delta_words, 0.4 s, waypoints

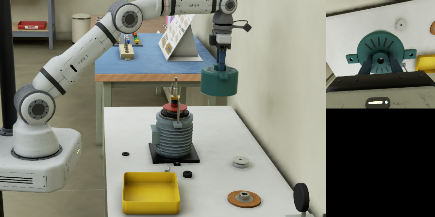R 221 483 1914, 0 100 0, 5 0 -100, 44. Base. Camera 1531, 1 32 95, 100 -3 0

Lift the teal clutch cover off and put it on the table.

R right 34 down 144 away 12 cw 3 close 11
